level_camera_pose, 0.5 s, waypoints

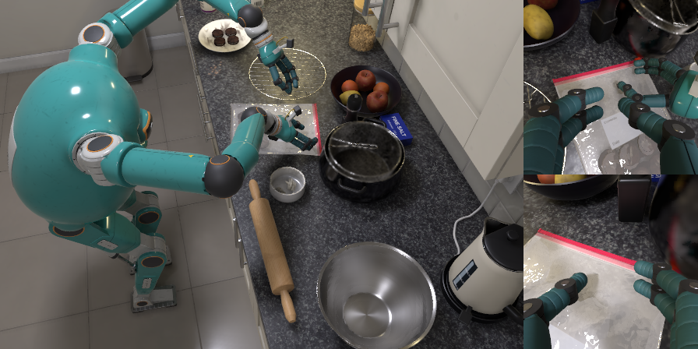R 133 1100 1007, 67 65 37, 45 4 -89, 51, tips 0 -34 146, 12 33 147, -12 33 147. L 83 1004 1115, 50 74 -45, -40 -26 -88, 15, tips 0 17 146, 12 -16 146, -12 -16 146. Camera 2038, 0 79 61, 100 0 0
R533775502567565537545504411051t500500500i500500500m500500500 L521751529550574455460474412015t500500500i500500500m500500500

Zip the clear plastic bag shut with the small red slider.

R533777502567565537545504411050i500499500m500499500 L522752528550574455460474412016
